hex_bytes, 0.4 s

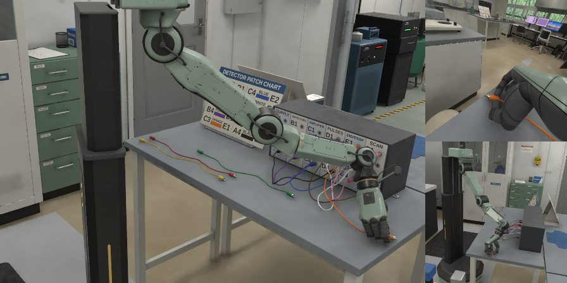R 576 831 1305, 39 91 -14, -35 0 -94, 0, tips 22 41 128, 26 68 130, 8 52 79, -13 50 70. Base. Camera 831, 2 37 93, 100 -4 0

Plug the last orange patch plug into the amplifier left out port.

79B8756FB822816799FFF8048137FA8007F17F88008077F28008057F3800800800
